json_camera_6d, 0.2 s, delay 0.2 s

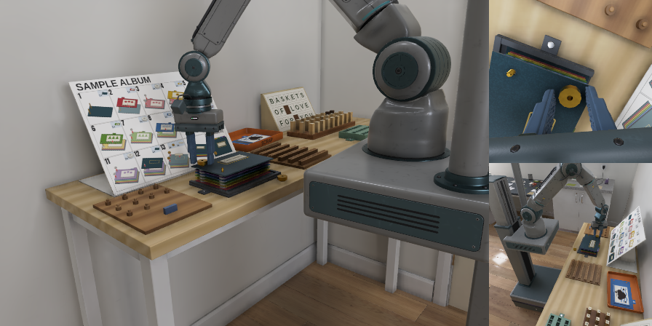R -105 -10 977, 4 95 30, -95 -5 30, 35. Base. Camera 338, -4 -96 -29
{"arm": {"position": [-0.105, -0.010, 0.977], "rotation": [-0.296, 0.296, -0.908, -0.954, -0.049, 0.295], "gripper": 0.035}, "base": [0.000, 0.000, 0.000]}

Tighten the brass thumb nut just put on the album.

{"arm": {"position": [-0.105, -0.011, 0.977], "rotation": [-0.162, 0.296, -0.941, -0.986, -0.010, 0.167], "gripper": 0.000}, "base": [0.000, 0.000, 0.000]}
